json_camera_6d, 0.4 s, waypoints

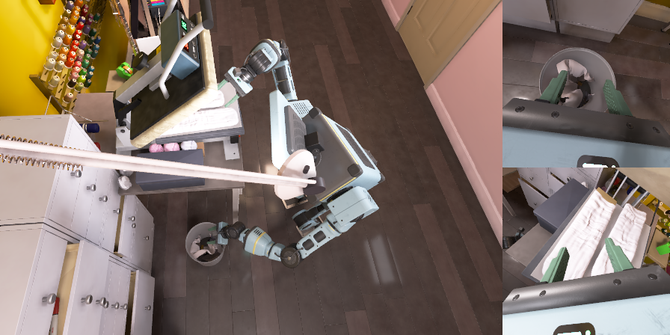R -122 -288 1180, -74 57 36, -65 -75 -12, 62. L -226 378 1574, -73 30 61, 1 -90 44, 62. Camera 1986, 5 -47 -88
{"right": {"position": [-0.122, -0.288, 1.180], "rotation": [-0.202, 0.324, -0.924, -0.645, -0.754, -0.123], "gripper": 0.062}, "left": {"position": [-0.226, 0.378, 1.574], "rotation": [-0.679, -0.330, -0.656, 0.007, -0.897, 0.443], "gripper": 0.062}}

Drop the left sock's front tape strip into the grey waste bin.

{"done": true}
